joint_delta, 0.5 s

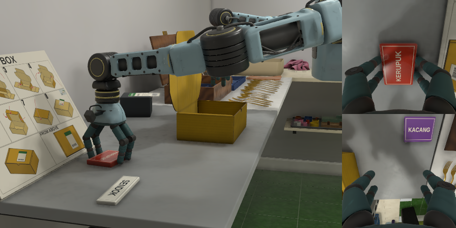R joints 69 69 -65 111 -98 100 -52, 442 -324 933, 1 -7 -100, 4 -100 7, 98, tips 19 -57 131, 19 57 131, -19 57 131, -19 -57 131. L joints 72 35 -76 52 -104 84 8, 601 314 816, 0 0 -100, 99 -13 0, 65, tips 19 39 131, 19 -42 131, -19 -42 131, -19 40 131. Torso joints 658. Base. Camera 128 1350 1139, 28 -94 -19, -96 -29 -1

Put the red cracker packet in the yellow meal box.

R500501500501500500501499t500500500i500500500m500500500r500499500 L537522509542509551517484t500485498i500522497m500521497r500480497 B500500500
